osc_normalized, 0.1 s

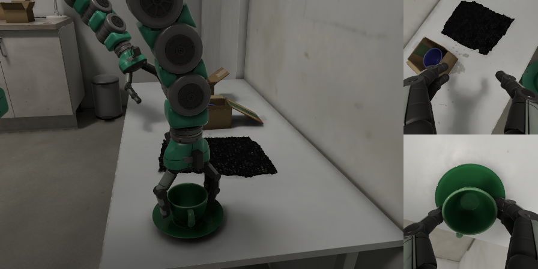R 621 -131 49, 1 0 -100, 91 42 1, 86, tips 0 -53 145, 12 50 147, -12 49 147. L 557 351 137, 50 -42 -75, -83 -49 -28, 87, tips 0 56 146, 12 -49 147, -12 -49 147. Camera 564 -649 447, 14 89 -43, 99 -16 1

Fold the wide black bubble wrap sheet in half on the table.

[0.001, 0.005, 0.077, 0.000, 0.000, 0.000, -0.57, 0.000, 0.015, 0.001, 0.000, 0.000, 0.000, 0.000, 0.000, 0.000, 0.000, 0.000, 0.000, 0.000, 0.000, 0.000, -0.13, 0.000, -0.015, 0.000, 0.000, 0.019, 0.000, 0.000, 0.019, 0.000]
